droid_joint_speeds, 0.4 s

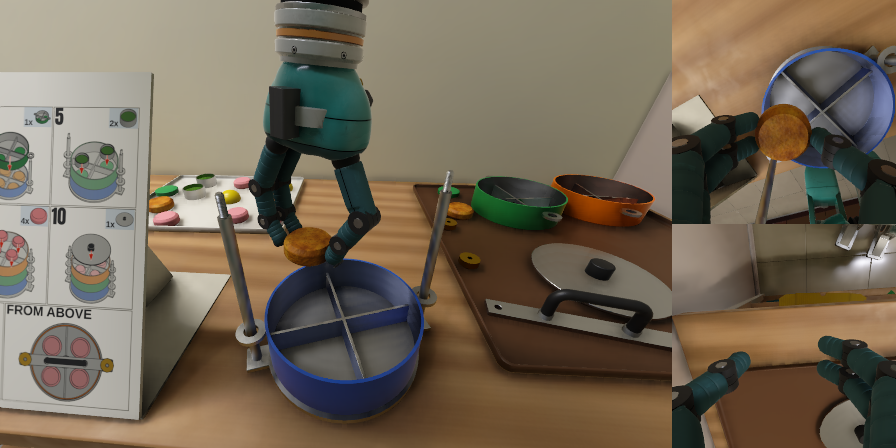R joints 80 80 -81 99 95 -74 -73, 456 -364 103, -1 0 -100, -33 95 0, 57, tips 0 -38 145, 12 37 146, -12 36 146. L joints 109 56 -106 116 -82 67 -23, 382 151 116, -3 9 -100, -18 -98 -8, 41, tips 0 30 145, 12 -29 146, -12 -29 146. Torso joints 481. Base. Head 24 30. Camera 190 37 261, 79 35 -50, 41 -91 0

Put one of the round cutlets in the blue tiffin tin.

[0.00, 0.00, 0.00, 0.00, 0.00, 0.00, 0.00, 0.54, 0.000, 0.000, 0.000, 0.000, 0.000, 0.000, 0.000, 0.000, 0.000, -0.02, -0.22, 0.02, 0.17, -0.11, -0.03, 0.28, 0.79, 0.000, 0.000, 0.000, 0.000, 0.000, 0.000, 0.000, 0.000, 0.000, 0.000, 0.000, 0.000, 0.000, 0.00, 0.00]
